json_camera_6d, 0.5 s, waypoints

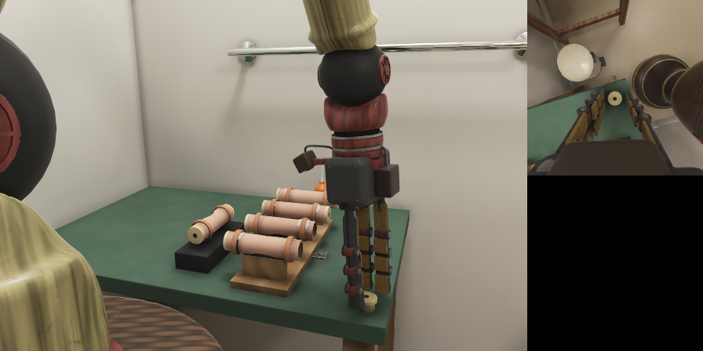R 135 146 605, 10 97 21, -58 22 -78, 44. Camera 336, -2 -97 -26
{"arm": {"position": [0.135, 0.146, 0.605], "rotation": [0.807, 0.044, -0.589, -0.582, 0.223, -0.782], "gripper": 0.044}}

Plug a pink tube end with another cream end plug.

{"arm": {"position": [0.136, 0.146, 0.605], "rotation": [0.808, 0.044, -0.588, -0.582, 0.224, -0.782], "gripper": 0.020}}
